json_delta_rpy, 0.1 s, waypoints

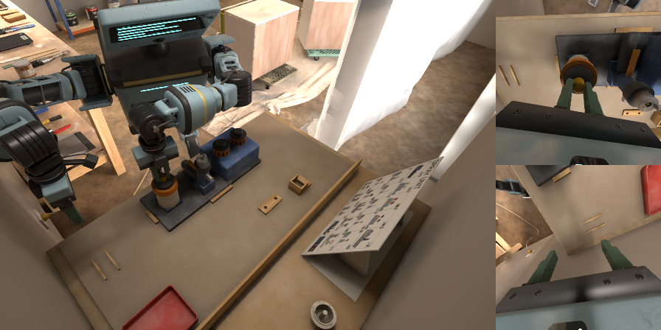R 577 -315 234, 1 0 -100, 98 19 0, 83. L 504 -94 176, 1 0 -100, -15 99 0, 21. Base. Camera 1095 -101 835, -61 30 -74, 39 92 5

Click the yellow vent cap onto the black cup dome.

{"right": {"position": {"x": -0.4, "y": 0.7, "z": -0.5}, "rotation": {"roll": 0.1, "pitch": 0.2, "yaw": 0.3}}, "left": {"position": {"x": 0.1, "y": 0.0, "z": -10.1}, "grip": 0.09}, "base": {"forward": -0.2, "left": -0.2, "turn_left": 0.0}}
